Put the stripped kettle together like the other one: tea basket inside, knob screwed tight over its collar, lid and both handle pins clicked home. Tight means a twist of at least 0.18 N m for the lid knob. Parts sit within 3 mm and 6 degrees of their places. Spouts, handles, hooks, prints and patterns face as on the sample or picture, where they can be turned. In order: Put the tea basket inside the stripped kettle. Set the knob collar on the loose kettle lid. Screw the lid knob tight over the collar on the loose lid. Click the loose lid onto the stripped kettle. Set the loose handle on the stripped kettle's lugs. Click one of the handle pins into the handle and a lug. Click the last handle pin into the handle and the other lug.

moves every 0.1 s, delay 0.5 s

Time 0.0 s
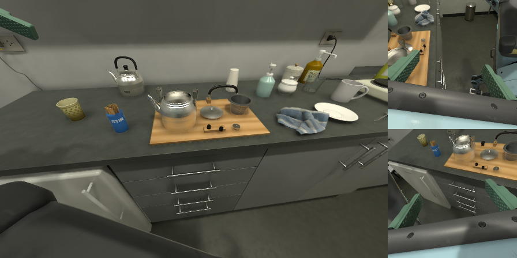C540 R549515266442547566576502565110e637543237 L436508303590543503493522403110e358550273 E514541

hold
B502500504
B508501515
B517502530
B525503545
B531504556
B536504565
B539505571
B539506572
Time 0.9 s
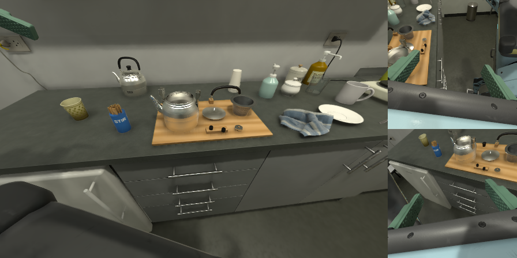C539 R549515266442546566576502565110e637543238 L436508303590543503493523403110e358550274 E514541

B538506570
B536505565
B531504557
B524503545
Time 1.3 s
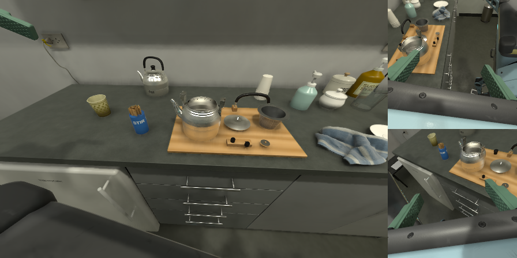C540 R549515266441547566576502565110e636543237 L436508303590543503493522403110e358550273 E514541

B517502532
B510501518
hold
hold
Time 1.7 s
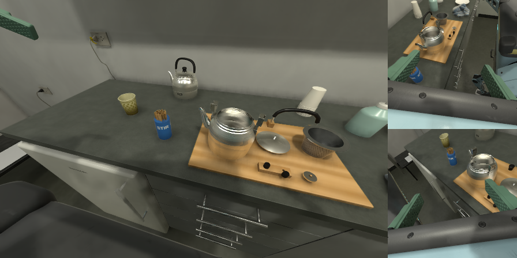C540 R549515266441547566576502565110e637543232 L436508303590543503493522403110e359550274 E514541

hold
hold
hold
hold
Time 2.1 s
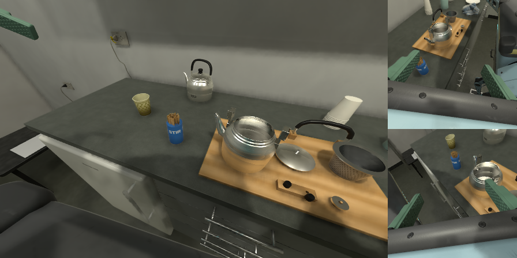C540 R549515266441547566576502565110e637542237 L436508303590543503493522403110e358550272 E514541

hold
hold
R500501500 L500501500
R501507503499500500500e503505497 L501508503499500500500e502508505
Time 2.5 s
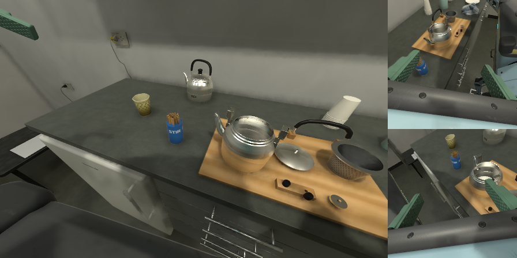C540 R549515266441547566576502565110e637543237 L436508303590543503493522403110e358550273 E514541

R501516504e505512497 L501517505e503518510
R501522503499500500500e505517500 L501522503499500500500e504526513
R500519499e504514500 L500518499e504525513
R499512496501500500500e503509501 L499512496501500500500e502518508
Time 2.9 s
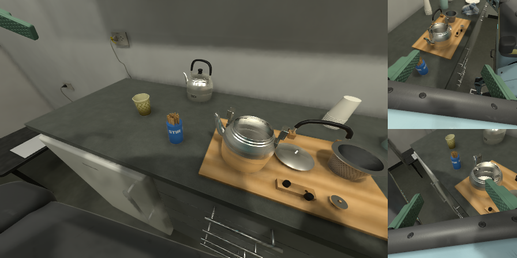C540 R549515266441547566576502565110e637543237 L436508303590543503493522403110e358551273 E514541

R499504495502500500500e501502500 L498504495502500500500e501508504
R499498497e500498499 L499498496
hold
hold
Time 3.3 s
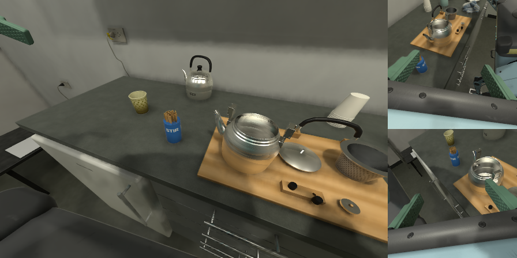C540 R548516262441548566576503565110e637541231 L435509299590543503493521402110e358551272 E514541

hold
R500501500 E500499
E500486
E500459
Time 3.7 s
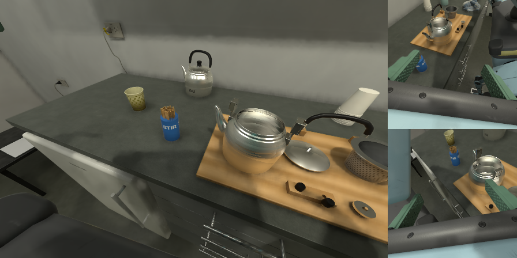C540 R547512258441546567576502565110e637537228 L434505295590543504493523403110e358550271 E514541

E500425
E466427
E419451
E382478
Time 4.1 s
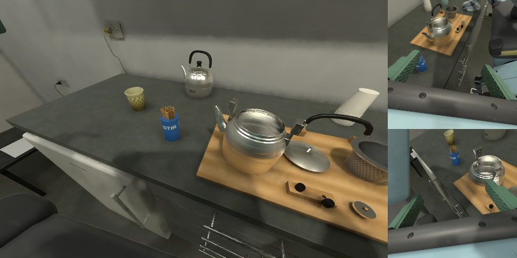C539 R547512258441546566576502565110e637537228 L434505295590543503493522403110e358551271 E514540

E387508
E426540
E465551
E488540
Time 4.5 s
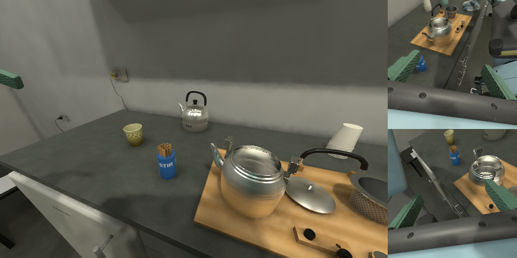C524 R545517259437546562571502570110e637542235 L430510289590543509499522403110e356555260 E511525

hold
hold
hold
hold
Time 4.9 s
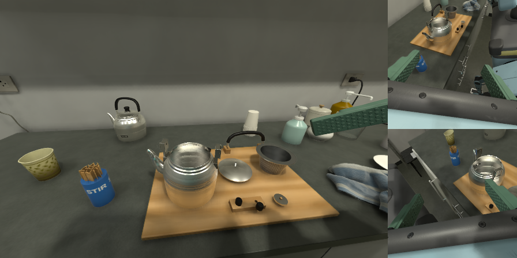C529 R529516277417546530535502594110e622541294 L412508254577543546541522411110e357554197 E486530

hold
hold
hold
hold
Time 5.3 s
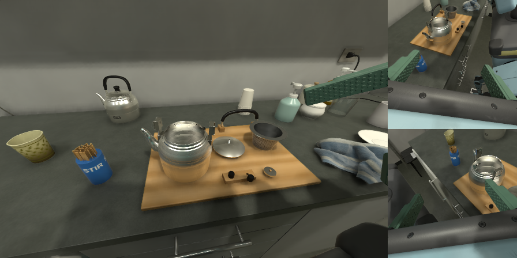C533 R529514278416546529534502594110e622539296 L412507254577543547542522412110e357552196 E485534

L500501501499501499500
L499502502499501498500e500503505
L499502503498501498500e499506507
L500502505497501497500e500502508
L501502506497502497500e500502508
L501502507497502497500e499505511
L501505509495503496500e499506513
L503504509495504496500e500503514
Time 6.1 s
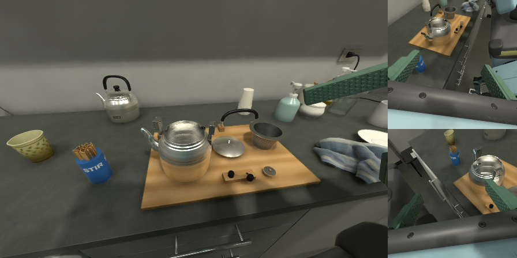C533 R529514278416546529534502594110e622539296 L411508255578542546541520411110e357554197 E485534

L505503510495504496500e500503514
L506505512493504496500e500503518
L507504513493505497500e500502520
L509503515493505497500
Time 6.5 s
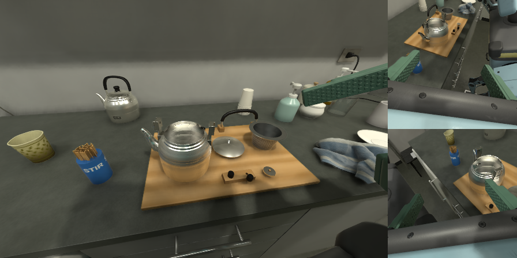C533 R529514278416547529534502594110e622539296 L412509258582541540539512409110e357555202 E485534

L510502519494505496500
L511499525496505496500e503498528
L512496531497504496500e504495530
L514495535498504497500e505492530
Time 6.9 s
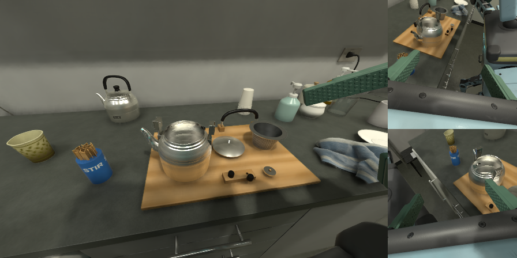C533 R529514278416546529534502594110e622539296 L415511263587539531533502406110e357556209 E485534

L518496536498503498500e507490532
L522497536498503499500e508488531
L525498536498502501500e510485532
L527498535498502502500e511481530
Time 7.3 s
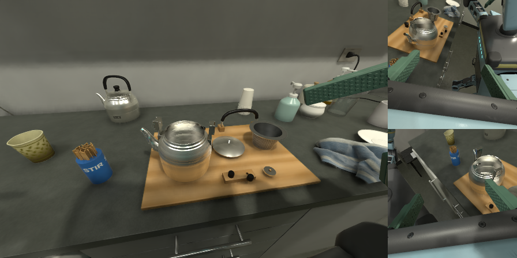C533 R529515278416547529534502594110e622540296 L419511271590537522526494404110e358556218 E485534

L529499533498501504500e512478527
L530501532498501505500e513476525
L530502530499500507500e514475523
L528504528499499508500e515474521
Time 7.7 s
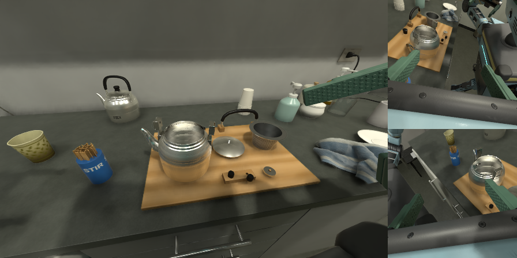C533 R529515278416547529534502594110e622540296 L429509289592537515520490403110e362550236 E485534

L526505526499498508500e514473516
L525505525500498508500e514473513
L522506523501497509500e514475512
L519505521501497509500e515475509
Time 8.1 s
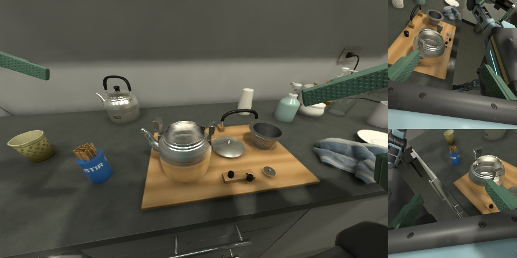C533 R529515278416547529534502594110e622540296 L442510303589544512519488403110e368540247 E485534

L515505519501497509500e515477509
L512505517501497509500e513479505
L510505515502496508500e512482505
L508503512502497507500e510484502
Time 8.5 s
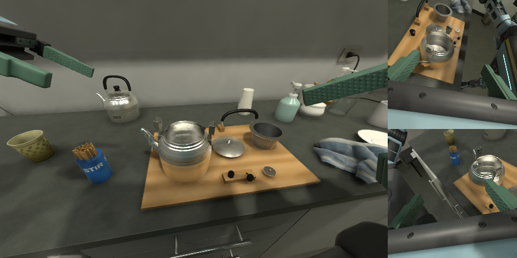C533 R529515278416547529534502594110e622540296 L453512314582556514523491403110e375528254 E485534

L506503510501497506500e509486502
L503502508501498504500e507488501
L502502507501498503500
L501502504501499502500
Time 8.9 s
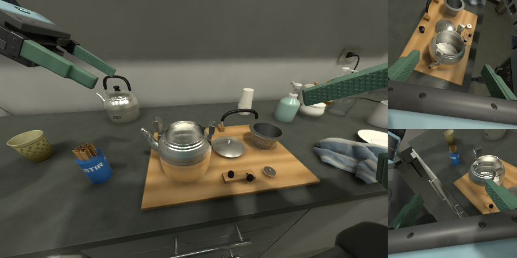C533 R529515278416547529534502594110e622540296 L458514321573565519529495404110e381519257 E485534

hold
hold
R506502511499502498500 L500500500
R512504524498504496500
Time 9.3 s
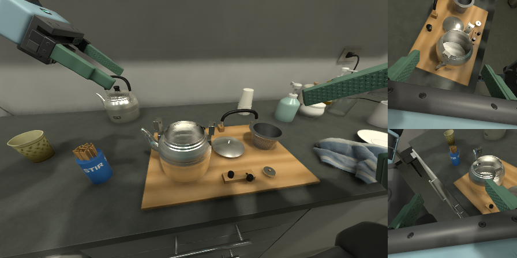C533 R529515278416547529534502594110e622540296 L460515325568570522531499405110e383515257 E485534

R518506537498506494500
R522507546497507492500
R525508551496508491500
R526509551496509491500
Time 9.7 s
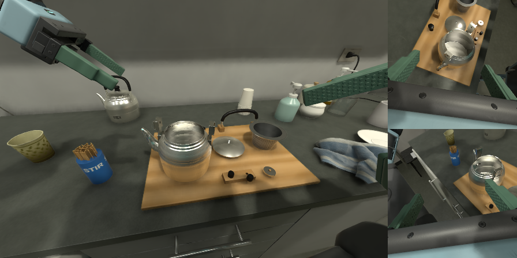C533 R529515280417548530535502594110e623541296 L460516325567570523532500405110e384514258 E485534

R526509551497509491500
R526509551496509491500
R526508552496509491500
R525508551496509492500
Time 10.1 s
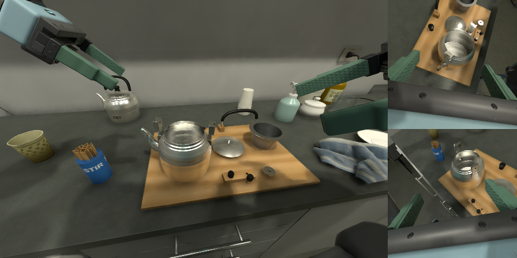C533 R538518298426557534543503590110e626546292 L460516325567570523532500405110e384514258 E485534

R525508551495509492500e496493504
R526508550495509491500e495490505
R526507549496508492500e494489506
R523507546496508493500e494489506
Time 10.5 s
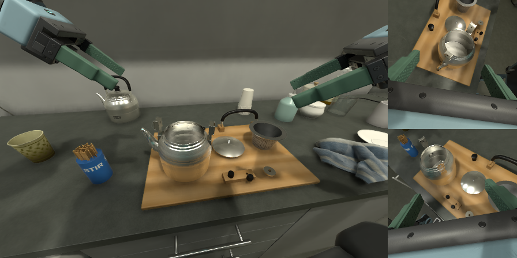C533 R548520317436567539553502585110e626547291 L460516325567570523532500405110e384514258 E485534

R519505537496507494500e495486504
R513502526498505495500
R507500513
R502501504500501499500
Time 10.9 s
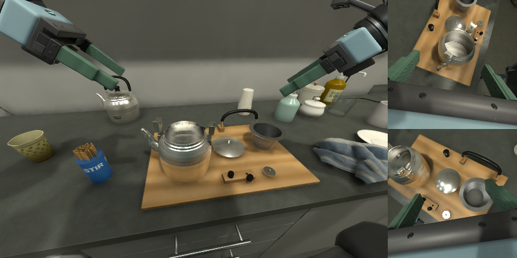C533 R561524341451577540564501577110e624545294 L460516325567570523532500405110e384514258 E485534

hold
hold
R500512498500500500460
R500528496500500500460
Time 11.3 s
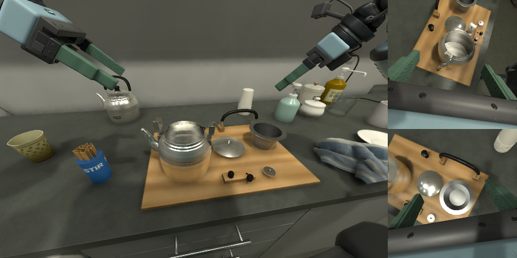C533 R567526353459582540569500572110e622541296 L460516325567570523532500405110e384514258 E485534

R501543494500500500460
R501552492500500500466
R501553492499500499500
R500546493
R498535498
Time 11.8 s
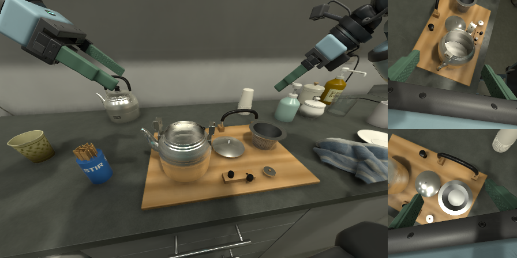C533 R567529352459582540570500572097e625544294 L460516325567570523532500405110e384514258 E485534

R497524501
R498513502
hold
hold
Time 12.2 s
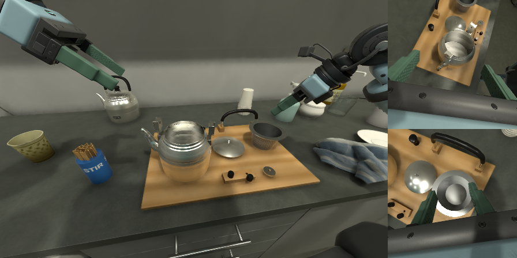C533 R567548349460583539570500572056e632549284 L460516325567570523532500405110e384514258 E485534

hold
hold
R498507502
R497514503
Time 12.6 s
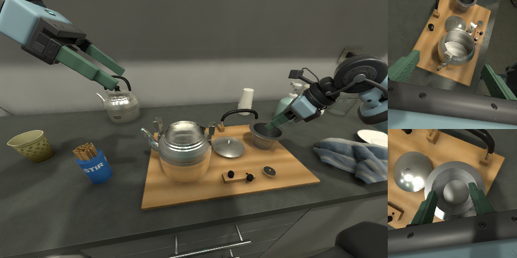C533 R566560349460583539570500572056e635550279 L460516325567570523532500405110e384514258 E485534

R496517503
R497514503
R499508502
R500503501500499500516
R500500500
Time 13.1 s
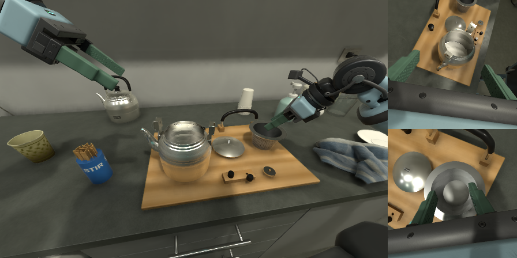C533 R565561350460583539570500572056e635551279 L460516325567570523532500405110e384514258 E485534

hold
hold
hold
hold
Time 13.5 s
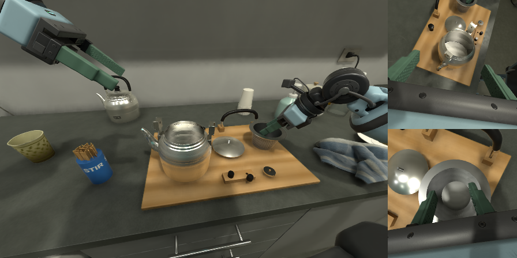C533 R565566351460583539570500572056e635552279 L460516325567570523532500405110e384514258 E485534

R499489500
R496477499
R485469496
R472467492e482495527
R462463490500501500500
R457460488
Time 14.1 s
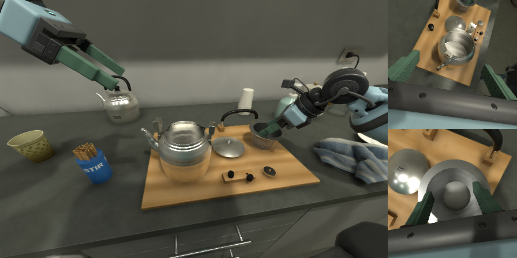C533 R564566351460583539569500572070e635552279 L460516325567570523532500405110e384514258 E485534

R455459487
R454459486
R454459486e461470528
R454460486e465461519
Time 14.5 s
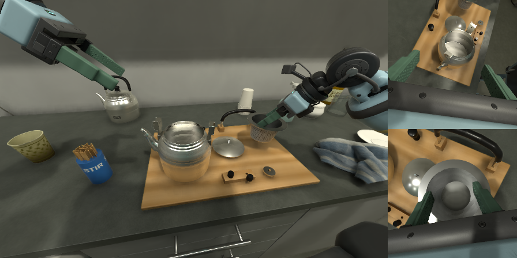C533 R558554349460583539569500572070e630551287 L460516325567570523532500405110e384514258 E485534

R453462486e466456513
R451465485e465455507 Le500500500
R448473484e463460505
R445485483e459473507
